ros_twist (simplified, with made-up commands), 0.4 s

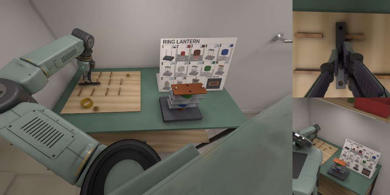R 827 88 65, 14 35 -93, 92 -40 -1, 6. Base. Head -27 52. Camera 223 -34 482, 55 -28 -79, -45 -89 0

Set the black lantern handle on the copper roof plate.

twist: {linear: {x: -0.012, y: -0.008, z: 0.037}, angular: {x: 0.00, y: 0.00, z: -0.04}}
gripper: {position: 0.000}
cmd_vel: {linear: {x: 0.000, y: 0.000}, angular: {z: 0.000}}
head: {pan: 0.00, tilt: 0.00}
